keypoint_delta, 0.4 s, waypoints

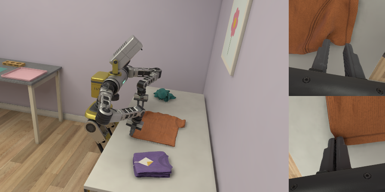R -15 927 1375, -21 97 13, 96 23 -18, 2. L 39 883 1697, 0 100 0, -98 0 18, 24. Base. Camera 1735, 3 41 91, 100 -8 0

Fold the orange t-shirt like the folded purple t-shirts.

R500500500504501499496499501 L485536503500500497500500502
